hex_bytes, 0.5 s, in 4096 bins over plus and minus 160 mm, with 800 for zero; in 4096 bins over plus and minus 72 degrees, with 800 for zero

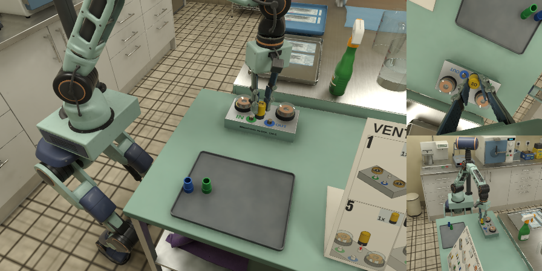R 150 478 623, 0 100 -1, -95 0 -32, 26. Base. Camera 1452, -2 69 72, 100 3 0

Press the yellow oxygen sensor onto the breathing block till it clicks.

5715AF82B7FD7FD6C0FFF800800800
